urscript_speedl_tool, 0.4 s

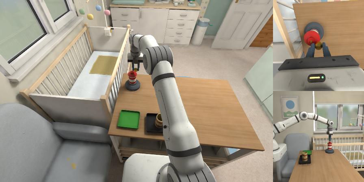R -5 596 743, 0 100 -1, 100 0 -6, 26. Base. Head 4 49. Camera 787, 0 75 66, 100 0 0

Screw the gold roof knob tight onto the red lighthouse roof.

speedl(in_tool([0.017, -0.058, -0.005, -0.01, -0.01, -0.13]), a=5)
rq_move(255)
set_base([0.000, 0.000, 0.000])
set_head([0.00, 0.00])
